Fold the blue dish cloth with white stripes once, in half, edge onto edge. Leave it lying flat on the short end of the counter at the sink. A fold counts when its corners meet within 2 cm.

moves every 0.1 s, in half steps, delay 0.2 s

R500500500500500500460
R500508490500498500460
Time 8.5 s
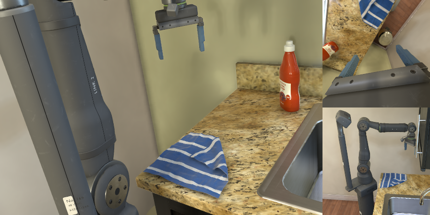C524 R505568485500600500401500484110

R502518472500494500460
R504534446500486500500
R506552424500480500460
R504566408500476500460
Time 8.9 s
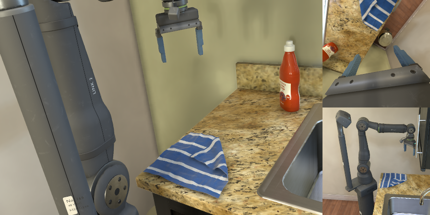C524 R506572479500600500402500479076

R506574400500474500473
R506580400500474500500
R506584402498472498500
R506592404498472498500
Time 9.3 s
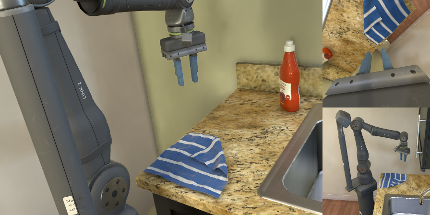C524 R507587460499600501408500462030

R506594414500474500500
R504596428500478500500
R504598442498484498500
R504584462498490498500
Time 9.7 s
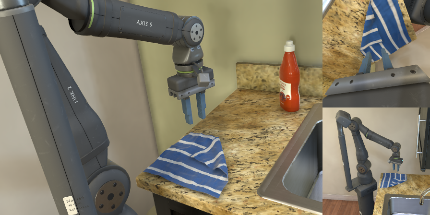C524 R508607441499600501417500445030

R502564480
R500538494
hold
R500502500
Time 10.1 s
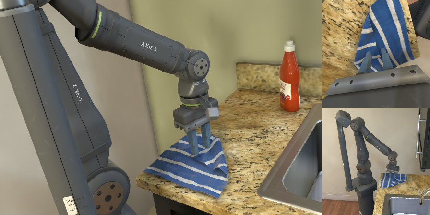C524 R508621436500600500419500441030

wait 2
R500506502498498502500
R498516506496496504500
R498528506496492508500
R500536506494492508500
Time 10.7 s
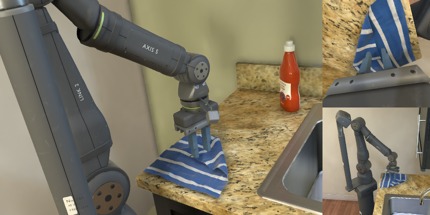C524 R508622436499600499420499440030

R500532502496494506500
R500524502
R500514500
hold
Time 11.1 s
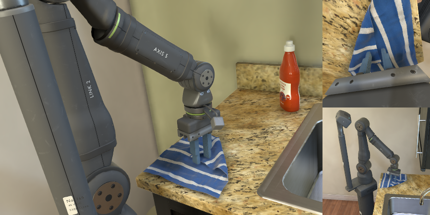C524 R508628437495600496423493437030

hold
R498506500498500500470
hold
hold
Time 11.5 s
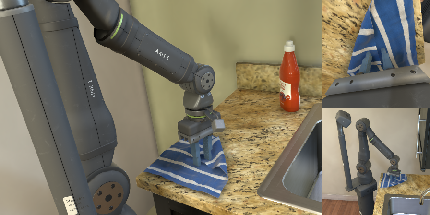C524 R508629437495600496423494437030

R498506498500500502500
hold
R498504498
hold
